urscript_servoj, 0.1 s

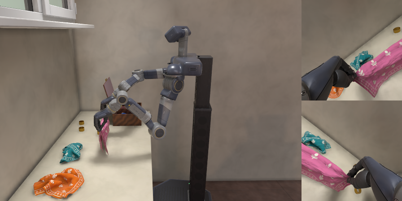R joints 1 82 -93 78 40 -73 78, 554 99 976, 11 2 -99, 98 14 11, 0, tips 15 37 125, 22 49 125, 8 51 126, -13 47 122, -28 49 109. L joints 41 27 -16 108 18 -91 -8, 499 365 986, 12 2 -99, -98 -15 -12, 0, tips 13 -47 122, 22 -48 125, 3 -46 125, -12 -47 122, -28 -49 109. Torso joints 613. Base. Camera 42 1574 1542, 12 -95 -29, -99 -13 0
servoj([0.0113, 1.4287, -1.6228, 1.3673, 0.6972, -1.2726, 1.3656]) # right
rq_move(255) # right
set_thumb([0.015, 0.037, 0.125]) # right
set_index([0.022, 0.049, 0.125]) # right
set_middle([0.008, 0.051, 0.126]) # right
set_ring([-0.013, 0.047, 0.122]) # right
set_little([-0.028, 0.049, 0.109]) # right
servoj([0.7101, 0.4748, -0.2714, 1.8871, 0.3058, -1.5832, -0.1429]) # left
rq_move(255) # left
set_thumb([0.013, -0.047, 0.122]) # left
set_index([0.022, -0.048, 0.125]) # left
set_middle([0.003, -0.046, 0.125]) # left
set_ring([-0.012, -0.047, 0.122]) # left
set_little([-0.028, -0.049, 0.109]) # left
set_torso([0.613])
set_base([0.000, 0.000, 0.0000])

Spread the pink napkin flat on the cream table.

servoj([0.1006, 1.4267, -1.6402, 1.4302, 0.6870, -1.2512, 1.3521]) # right
set_thumb([0.020, 0.081, 0.101]) # right
set_index([0.018, 0.026, 0.113]) # right
set_middle([0.005, 0.037, 0.119]) # right
set_ring([-0.013, 0.048, 0.122]) # right
set_little([-0.028, 0.050, 0.109]) # right
servoj([0.6546, 0.4478, -0.3041, 1.9173, 0.2541, -1.5693, -0.0712]) # left
set_thumb([0.020, -0.078, 0.102]) # left
set_index([0.019, -0.028, 0.114]) # left
set_middle([0.006, -0.036, 0.119]) # left
set_base([0.000, 0.000, -0.0003])
